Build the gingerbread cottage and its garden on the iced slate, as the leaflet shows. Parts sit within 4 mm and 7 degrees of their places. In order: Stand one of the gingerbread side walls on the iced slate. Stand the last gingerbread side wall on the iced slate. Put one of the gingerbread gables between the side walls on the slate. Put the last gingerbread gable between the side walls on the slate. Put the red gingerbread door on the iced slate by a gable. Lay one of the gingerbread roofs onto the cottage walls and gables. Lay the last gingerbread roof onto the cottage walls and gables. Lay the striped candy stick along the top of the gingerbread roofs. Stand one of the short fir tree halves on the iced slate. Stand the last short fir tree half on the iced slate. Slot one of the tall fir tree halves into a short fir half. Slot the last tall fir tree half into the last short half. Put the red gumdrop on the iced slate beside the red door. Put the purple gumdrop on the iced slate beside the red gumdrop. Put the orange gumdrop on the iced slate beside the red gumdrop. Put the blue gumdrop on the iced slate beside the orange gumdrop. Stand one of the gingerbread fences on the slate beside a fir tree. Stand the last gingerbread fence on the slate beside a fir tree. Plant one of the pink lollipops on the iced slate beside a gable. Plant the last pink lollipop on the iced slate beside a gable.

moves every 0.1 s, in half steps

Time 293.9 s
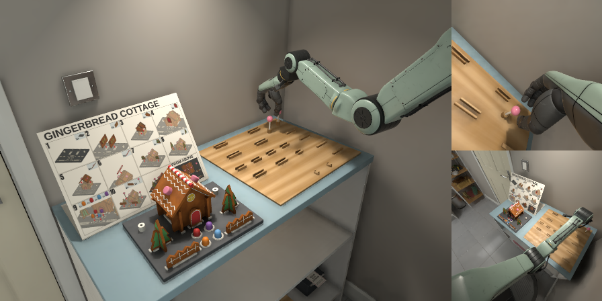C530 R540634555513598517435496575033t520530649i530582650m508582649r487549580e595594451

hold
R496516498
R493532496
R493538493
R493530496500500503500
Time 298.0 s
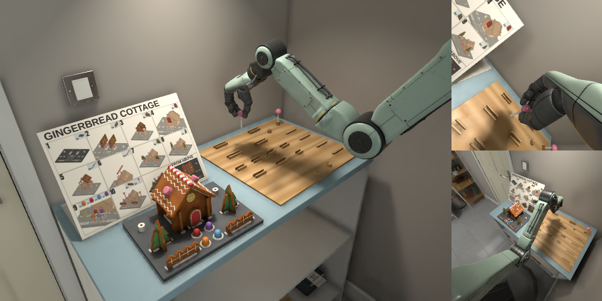C530 R506616510509598519424494565015t520539649i531572650m508575650r487551568e584600432

R445472422499492499500
R444472421497492500500
R443474422499492501500
R444478421500492500500
R444478421500492500500
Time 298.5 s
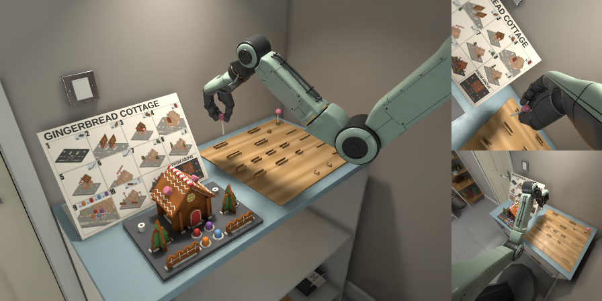C530 R490609488508598520419494559015t520539649i531572650m508575650r487551568e576599425

R444480421500492500500
R443482419499492501500
R444482421499492501500
R444484421500492500500
R443486419500492500500
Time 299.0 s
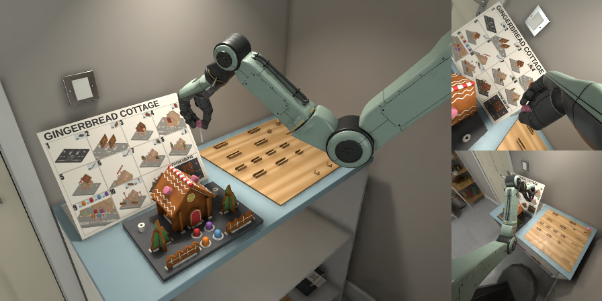C530 R474604467506598521415494553015t520539649i531572650m508575650r487551568e567596417

R444486418499492501500
R444488418499492501500
R443488419500492500500
R443490419500492500500
R443490419499492501500
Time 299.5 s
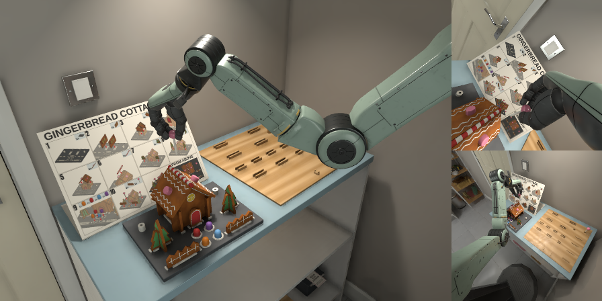C530 R458601444505598521412494547015t520539649i531572650m508575650r487551568e558590409

R444492418499490501500t500512496
R444498418499490501500
R444510421500492500500
R447528427501494501500
R452546432500494503500
